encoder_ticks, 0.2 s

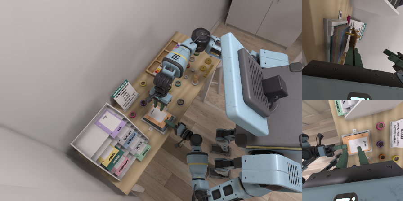R joints 125 24 -94 91 -82 74 2, 545 -41 214, 11 23 -97, 91 -42 0, 30. L joints 64 28 -85 110 133 54 2, 499 -16 67, 88 -46 -7, 7 -1 100, 3. Torso joints 413. Base. Camera 417 404 1224, 16 -42 -89, -98 -18 -9
3476,2321,973,3085,1117,2895,2069,30,2774,2363,1079,3300,3558,2662,2073,3,413,0,0,2048

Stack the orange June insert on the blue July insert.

3476,2321,973,3085,1117,2895,2069,30,2777,2362,1067,3289,3554,2663,2084,4,413,0,0,2048
